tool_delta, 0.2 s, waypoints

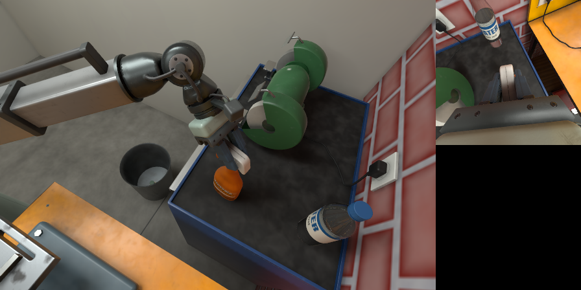R 64 397 215, 49 76 -42, -65 0 -76, 30. Camera 1488, 5 85 53, 100 -6 0

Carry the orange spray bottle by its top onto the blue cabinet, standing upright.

R500500500500500500470
